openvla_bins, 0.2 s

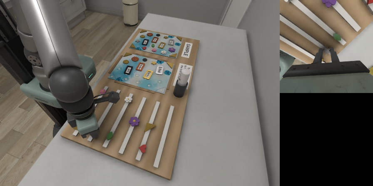R -153 121 495, -2 63 78, 40 72 -57, 26. Camera 503, 1 -63 -78

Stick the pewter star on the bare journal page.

128 125 126 128 128 128 46
